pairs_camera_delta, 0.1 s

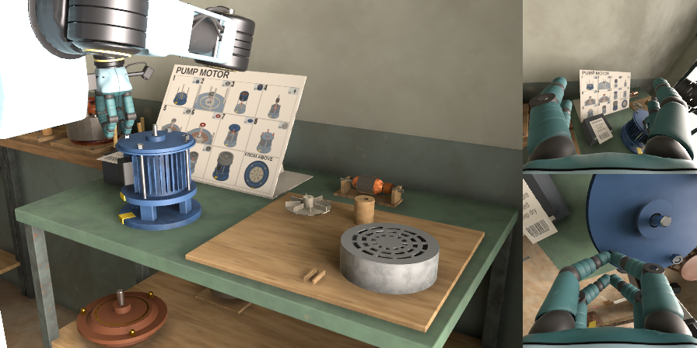R -302 -91 1178, 2 94 33, 56 26 -79, 0, tips 19 -6 129, 19 7 129, -19 5 130, -19 -5 130. L -514 -356 1290, 93 -5 35, 35 -2 -94, 112, tips 19 66 131, 19 -66 131, -19 -66 131, -19 66 131. Base. Camera 472, -1 -95 -32

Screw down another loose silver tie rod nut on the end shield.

R: position x=-5 y=+5 z=+6 rotation rx=-0.4 ry=+17.9 rz=+6.5 thumb thumb_x=-1 thumb_y=+17 thumb_z=-9 index index_x=+0 index_y=-26 index_z=-16 middle middle_x=+0 middle_y=-27 middle_z=-18 ring ring_x=+0 ring_y=+27 ring_z=-18 | L: position x=+0 y=+0 z=+0 rotation rx=+0.0 ry=+0.0 rz=+0.1 | base forward=+0 left=+0 turn_left=+0.0
